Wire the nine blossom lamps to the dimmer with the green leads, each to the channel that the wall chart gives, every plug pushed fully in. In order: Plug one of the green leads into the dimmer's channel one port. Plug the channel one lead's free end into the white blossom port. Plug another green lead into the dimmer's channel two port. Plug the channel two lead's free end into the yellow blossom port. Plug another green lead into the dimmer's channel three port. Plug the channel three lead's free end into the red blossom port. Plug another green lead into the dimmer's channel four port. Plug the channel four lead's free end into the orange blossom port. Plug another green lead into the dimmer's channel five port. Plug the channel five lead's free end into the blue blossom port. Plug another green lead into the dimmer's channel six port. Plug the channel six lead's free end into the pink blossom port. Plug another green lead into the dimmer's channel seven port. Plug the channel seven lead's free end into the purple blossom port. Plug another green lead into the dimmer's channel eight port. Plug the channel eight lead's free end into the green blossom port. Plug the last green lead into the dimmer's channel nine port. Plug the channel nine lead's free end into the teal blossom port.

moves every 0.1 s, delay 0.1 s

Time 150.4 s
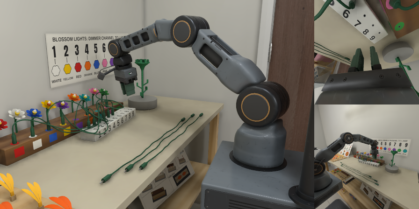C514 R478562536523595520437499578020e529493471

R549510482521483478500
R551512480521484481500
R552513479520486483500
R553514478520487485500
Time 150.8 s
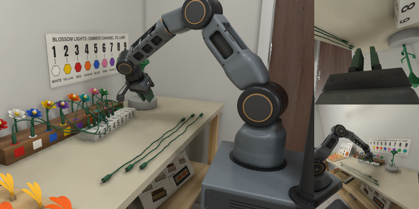C514 R499566528541574554420499561020e537482460

R553515478519487487500
R547516481515490491500
R539516485510493494500
R525514490506496496500
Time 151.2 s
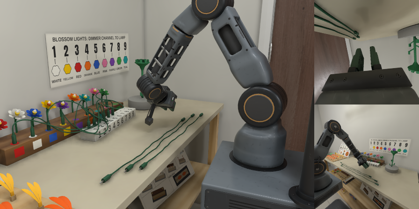C514 R520573520540551577411500546020e541478456

R511511495
R504508498
R502504499
hold
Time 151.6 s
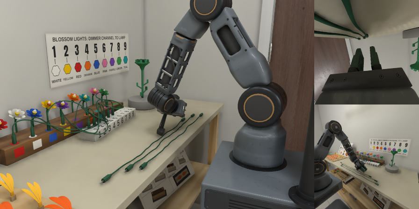C514 R525577518539547579410500544020e539480457

hold
hold
R502501507
R505502514
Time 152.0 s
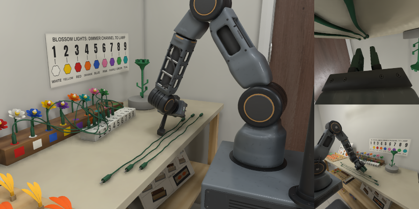C514 R525577519539547579410500544020e539480457

R509506522500501500500
R511509526
R510514523500501500500
R507517515
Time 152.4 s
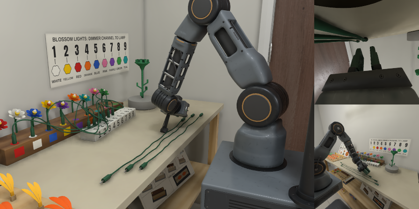C514 R530581529540547579411500546020e538483464

R503514507
R501509503
R500504500
R500503500500500500480
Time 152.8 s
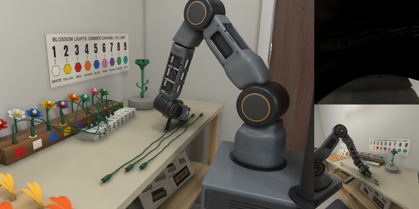C514 R530585530541547579411500546020e537486468

hold
hold
hold
hold
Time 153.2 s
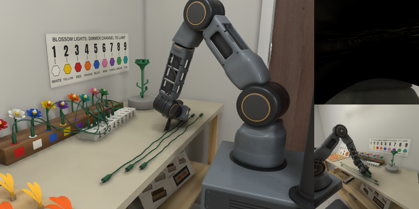C514 R531585530541546579411501546012e536486468

hold
hold
hold
hold
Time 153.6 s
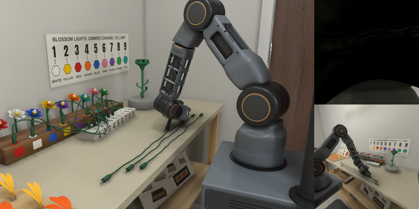C514 R531585530541546579411501546010e536486468

R497497501
R494490501499500502500
R482483499496504503500
R469480497492509505500
